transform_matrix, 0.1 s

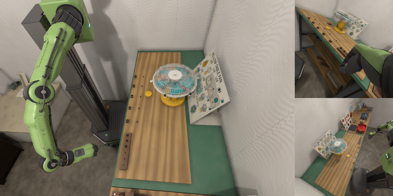R 62 -610 93, 11 18 -98, 94 28 16, 0, tips 17 39 125, 16 61 125, 6 45 62, -10 43 56. Base. Camera 361 -919 887, 4 61 -79, 99 -15 -7
matrix: -0.308 0.945 0.111 0.062 0.941 0.285 0.183 -0.610 0.141 0.161 -0.977 0.093; gripper: 0.000; thumb: 0.017 0.039 0.125; index: 0.016 0.061 0.125; middle: 0.006 0.045 0.062; ring: -0.010 0.043 0.056
base: 0.000 0.000 0.000

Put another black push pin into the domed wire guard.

matrix: -0.418 0.903 0.103 0.098 0.890 0.384 0.247 -0.568 0.183 0.195 -0.964 0.087; thumb: 0.018 0.055 0.118; index: 0.019 0.045 0.119
